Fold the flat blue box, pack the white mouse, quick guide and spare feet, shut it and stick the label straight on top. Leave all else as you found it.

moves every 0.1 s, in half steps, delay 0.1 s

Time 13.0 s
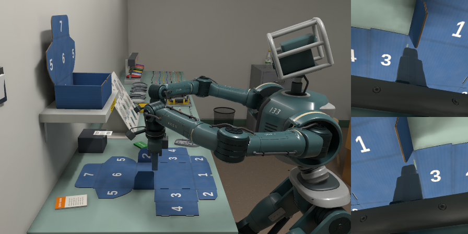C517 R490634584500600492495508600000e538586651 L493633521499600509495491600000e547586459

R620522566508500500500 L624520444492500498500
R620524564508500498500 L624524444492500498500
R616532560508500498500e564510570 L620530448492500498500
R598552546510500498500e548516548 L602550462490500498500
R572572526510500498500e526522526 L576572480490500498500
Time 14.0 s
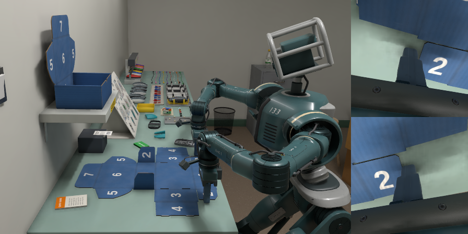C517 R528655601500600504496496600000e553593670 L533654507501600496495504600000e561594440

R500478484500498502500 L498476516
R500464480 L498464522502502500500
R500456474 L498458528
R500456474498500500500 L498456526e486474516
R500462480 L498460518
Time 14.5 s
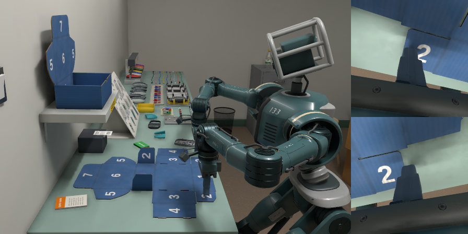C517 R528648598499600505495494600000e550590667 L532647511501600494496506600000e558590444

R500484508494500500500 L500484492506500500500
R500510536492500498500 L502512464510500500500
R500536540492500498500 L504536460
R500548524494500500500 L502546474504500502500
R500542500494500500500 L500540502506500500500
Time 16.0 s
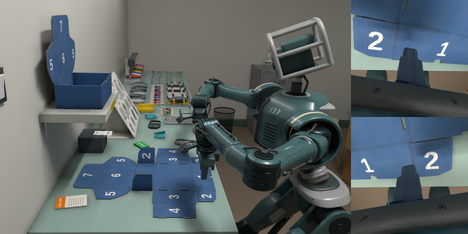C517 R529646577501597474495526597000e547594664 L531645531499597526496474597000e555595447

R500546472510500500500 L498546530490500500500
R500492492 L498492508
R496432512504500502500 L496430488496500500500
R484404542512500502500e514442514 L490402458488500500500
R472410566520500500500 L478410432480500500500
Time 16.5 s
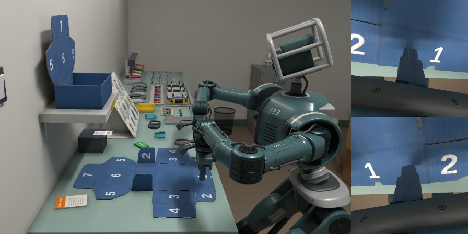C517 R529644574500598481495519598000e544589660 L531643534500598519496481598000e552590450

R460446590520500500500 L466446406482500500500
R452484606514500500500 L460484390486500498500
R446510614510500500500 L456508382490500498500
R444518614510500500500 L454518382490500500500e548508454
R444522612510500500500 L454524380490500500500e544504462
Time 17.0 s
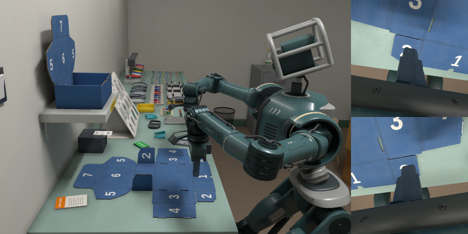C517 R517635600500600494495506600000e554588671 L521634507500600506495494600000e563588440

R444526610510500502500 L454528382490500500500
R440544598512500502500 L450544396488500500500
R442558580512500500500 L450558414488500500500
R462544546508500500500 L466544450492500500500
R486516516
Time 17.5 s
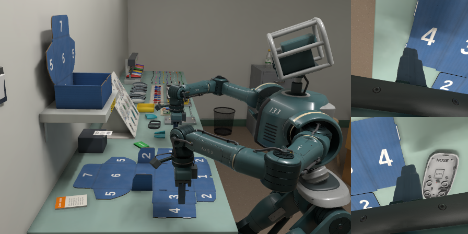C517 R502646626501600503495497600000e558592675 L508645480501600497495503600000e568592436

R498500500
L500500502
hold
hold
hold
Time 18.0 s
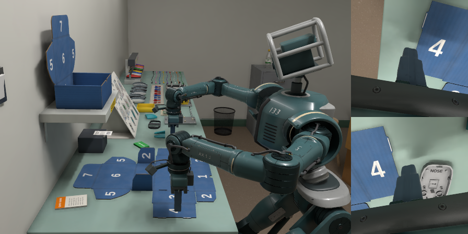C517 R501647626500600504495496600000e558592675 L508646479500600496495504600000e567592436

L500500502
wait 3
R534500468e504490502 L530500530500502500500
R568500436500502500500 L558500560
R584498422 L572500572500502500500e500494500
R582500422498504500500 L570502572500502500500
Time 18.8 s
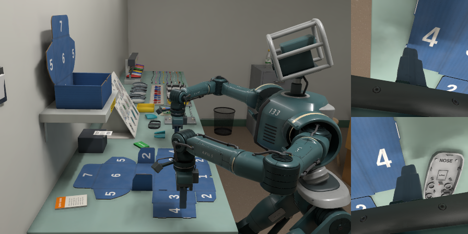C517 R510647618499600504496496600000e558590674 L516646488500600496496504600000e568592436

R578510424 L568512568
R572522432 L560526558
R552538452 L540540540502502500500
R530550470 L522546524
R512536474 L508530522
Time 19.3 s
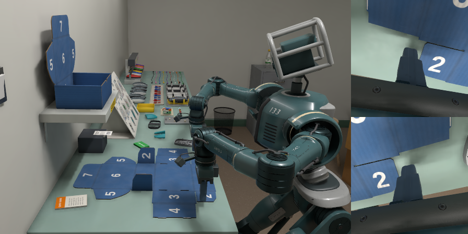C517 R528653601499600504498496600000e553593670 L530652502500600496498504600000e565594438

R504512474 L502510526
R500500482 L500502518
L500500514
hold
hold
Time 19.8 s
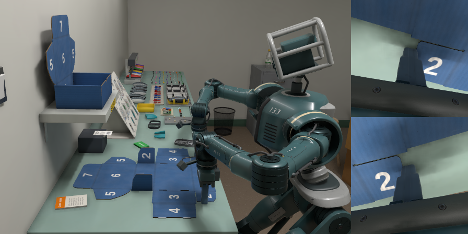C517 R528656599499600506498494600000e551593668 L531655504500600494497506600000e562595439

R500488486496500500500 L500490514504502500500
R500476484498500500500 L500478516502502500500
R500464480 L498464522
R500458474 L498456528504500500500e486476514
R500456468494498500500 L498456534e484474516
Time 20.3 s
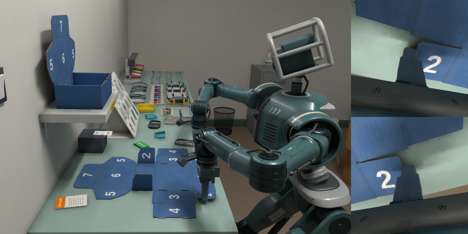C517 R529650598499600508499492600000e549591666 L531649505500600492497508600000e561592441

R500462468 L498462532
R498488496490498500500 L498488504510502500500
R498516528486498500500 L498516472514502500500
R498538536 L500538462512500500500
R500546524494500500500 L502546476
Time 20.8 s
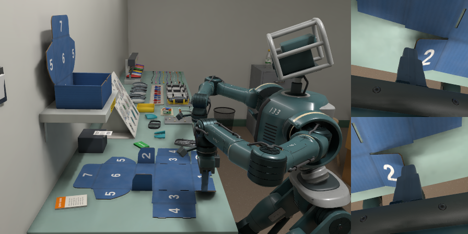C517 R528647598500600501498498600000e553591670 L530646505500600498498502600000e565592438

R500540498494500500500 L500540500506500500500
R500520478492500500500 L498520522508500500500
R500484466492500500500 L498484534508500500500
R500454458490500500500 L498454544510500502500
R500448440480500500500e484482484 L498448562520500502500
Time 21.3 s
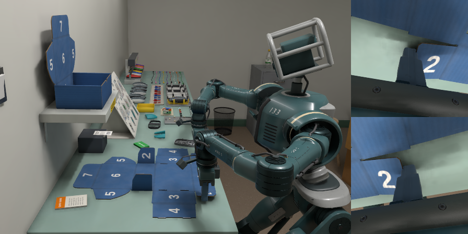C517 R529650596500600497498503600000e552593670 L531649507500600503498497600000e564593438

R500462426472500500500e486492488 L498462574528500500500
R500486424470500500500e486508488 L496488578530500500500
R502500428472500500500e486514488 L496502572528500502500
R502522436e474512472 L500522566
R500540442498500498500 L500540558502500500500e462510536
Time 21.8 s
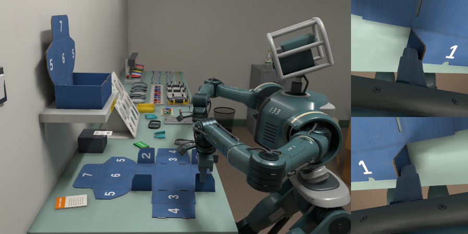C517 R529644578500597474498526597000e547593664 L530644525499597525498475597000e559595443

R498552456506500500500 L500552544494500500500
R500546472510500500500 L500548528490500500500
R500494492 L498494508
R496434512504500500500 L496432488496500500500
R486404542512500502500 L488402460488500500500
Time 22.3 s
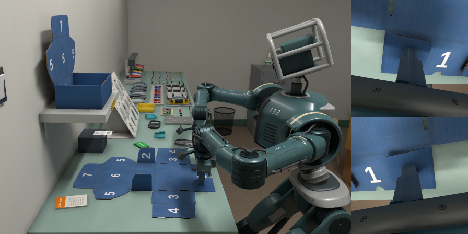C517 R529649570501598479498521598000e542593657 L530649533500598520498480598000e553594449

R474408566520500502500 L478408432480500500500
R462446590518500500500 L464444406482500500500
R454484608514500500500 L456484390486500498500
R448508616512500500500e548506554 L452510382488500498500e544502456
R448518614510500500500e544506546 L452520382490500500500e544504462
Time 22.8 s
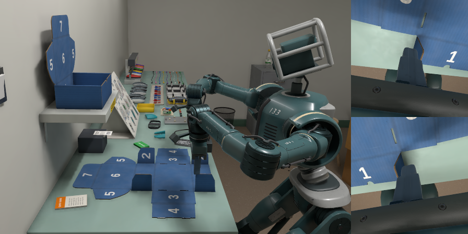C517 R520634592500600492498508600000e551587667 L522634511500600507498493600000e561588441

R448522614510500500500 L452522382490500500500
R446526612510500500500 L452528386490500500500
R442544600510500500500 L446544398490500500500
R444558582512500500500 L446558414488500500500
R462544548 L466544450
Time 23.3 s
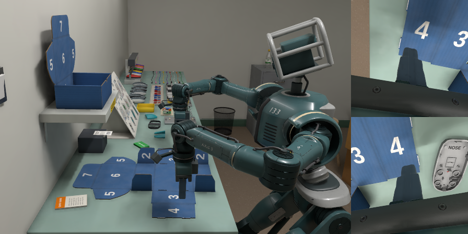C517 R505643621500600501498499600000e558592674 L508642482501600499498501600000e567592436

L488516484
hold
hold
hold
hold
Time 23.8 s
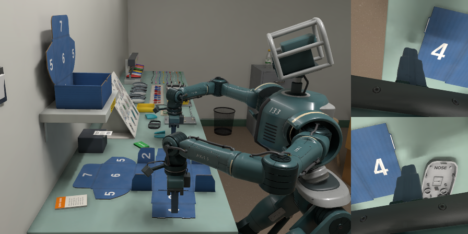C517 R502647624500600503498497600000e558592674 L505646477501600496498504600000e567593436

R500516498 L498518502
R500534498 L496536504
R500544498 L496544504
R500540496 L496538504500500502500
R500524484 L498524516e492502504
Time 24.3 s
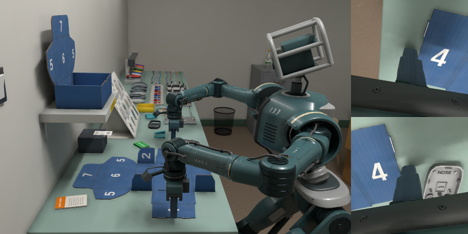C517 R502654624500600503498497600000e557595674 L504653478500600496498504600000e566596437

R500506474 L500506526
R500490478 L500490524
R500476484 L500476518
R500460478494500500500e496480496 L500460524506502500500e496492504
R500452470490500500500 L500452530510502500500e496484504
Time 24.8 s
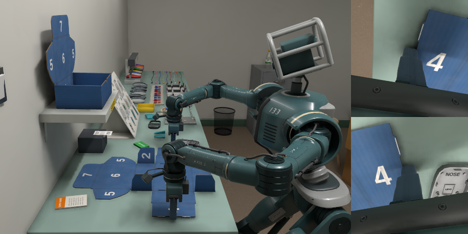C517 R502652621500600505499495600000e555593672 L504652480500600495497505600000e564594438

R500452458486498500500 L498452544516502500500
R500458446482498500500 L498458556520502500500
R502470430474498500500 L498470572526502500500
R502488418468498500500 L498488582530502500500
R500508418468498500500 L498506580532500500500
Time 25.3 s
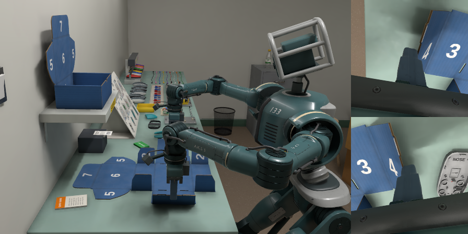C517 R502641610500600491499509600000e554591671 L504640492500600509498491600000e562592440

R502516426470498500500 L498512570530500502500
R502538460 L498534534516500500500
R500554498500500500500 L500552496500500500500
R500560520512500500500 L502562476486500500500e500510500
R500556522518500500500 L500556476482500500500e496504504
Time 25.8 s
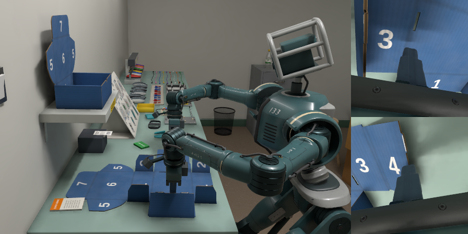C517 R502649601500598479498521598000e552596669 L504648501499598522498478598000e561597440

R498536510512500500500 L500534492486500500500
R500510496 L500512504
R500490492 L500492508
R500476492 L500480510
R500462488 L500462514
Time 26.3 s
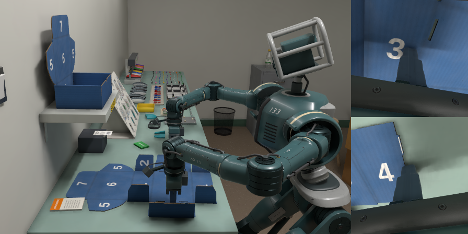C517 R502654602500599486498514599000e551596668 L504653500499599513498487599000e560596442

R500450480 L500450520502500500500
R500448472494500500500 L498448530508500500500
R500454464488500500500 L498452538512500500500
R500460454486500500500 L498460546514500500500
R500466458486500500500e490488488 L500464542516500500500
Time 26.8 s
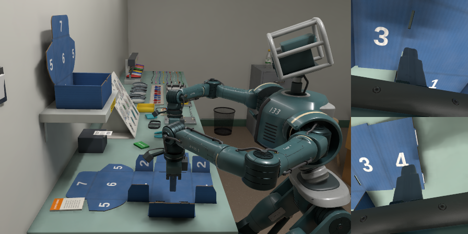C517 R502641594500598480498520598000e548593665 L504641508499598519498481598000e557593444

R500470510494500500500e508486508 L500470490506500500500e512484490
R500466562504500500500e528486528 L500466438494500500500
R500444564512500500500e520474518 L500444436488500500500
R504426532516500500500 L496426468486500500500
R524438486516500500500 L476436512484500500500
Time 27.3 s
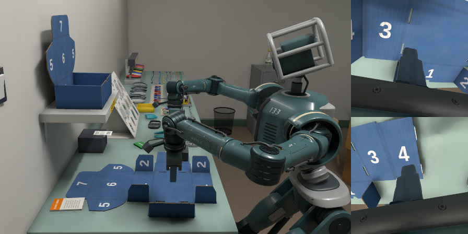C517 R502629601500598481498519598000e551586668 L504629501499598519498481598000e560586442

R546462452514500500500 L454462548486500500500
R560488434512500500500 L440486566488500500500
R566504430510500502540 L434502568490500500540
R568522440508502518500 L430522560490500496500
R566536450508502534500e492484484 L428536552490500492500
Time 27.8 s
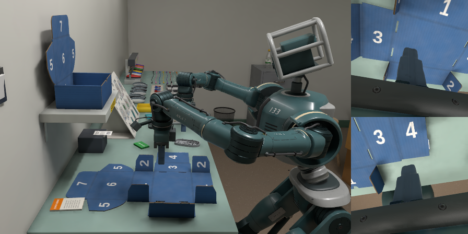C517 R516623587498600493498507600003e545581660 L490622514500600508498492600002e544582464

R564544462508502542500 L430546540490500490500
R558544472508500542500 L436550528490502488500
R540532482504500530500 L456540516
R516514492 L480520508498500498500
hold
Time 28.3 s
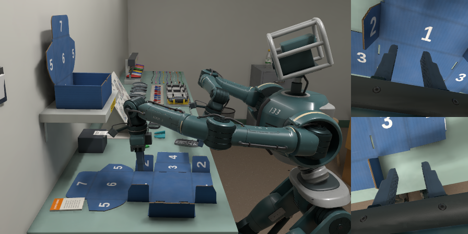C517 R530633579465594500498500600040e542579655 L475632523509600500498500600040e536586487

R500500500
L500500498
hold
R496500506500500498460 L508506500500500502520
R484502526498500492500 L530524506498500504500
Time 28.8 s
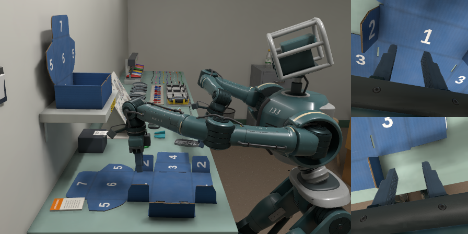C517 R530633579466594500498500600040e542579656 L475633523509600500498500600041e536586486

R474504546498498486500 L554540508500502506500e514508430
R468504556498498482500 L568550510500502508500e522514420
R466502558496498482500 L572552510500502508500e522522430
R464502560496498482500 L562556510500502508500e518524448
R464502562498498482500 L548556508e512520468
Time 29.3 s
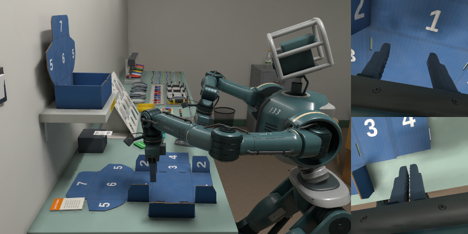C517 R522634592479598496497503600000e553584669 L490644525502600499499501600060e541591469

R464502562498498482500 L528556504502500502500
R464504562498500482500 L510550504
R464508560498500482500 L506532520500498500500
R464514560498498482500 L508514538
R462526558502498488500 L510514554500498498500
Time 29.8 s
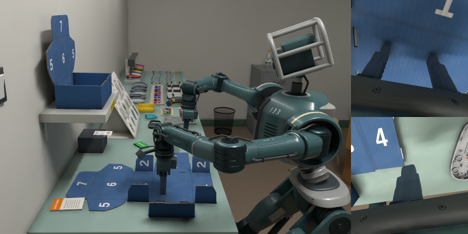C517 R513635608496600494496506600000e558588674 L495654527499600500498500600058e541595468

R460534556508500496500 L514514562500498498500
R462542552512500500500 L514514560
R464546546512500500500 L514514558500498498500
R476532528508500500500 L512514544
R490512510
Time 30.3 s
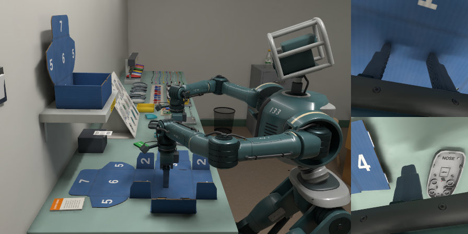C517 R503645622500600501496499600000e558591674 L498654540499600500496500600060e538595476

hold
hold
R498518478502502500500
R496536454e470504476
R496542446502502500500e466502470 L504514506
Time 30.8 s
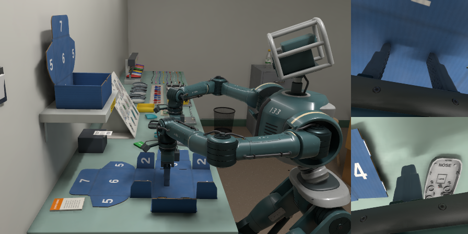C517 R503648619500600502497498600000e554592672 L498654541499600500496500600059e538595477

R498534450502504502500 Le498502506
R498522460
R498506470
R500488482498500500500
R500468484496498500500
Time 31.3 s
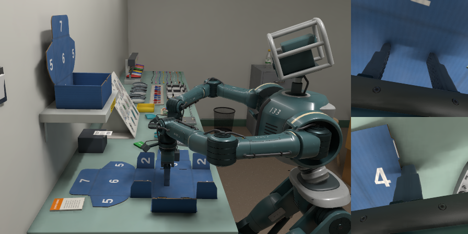C517 R502654609499600504499496600000e549592666 L498654541499600500496500600059e538595477

R500454474492498500500
R500450462486500498500
R500454442478500498500
R500468426472500500500
R500492414466500500500
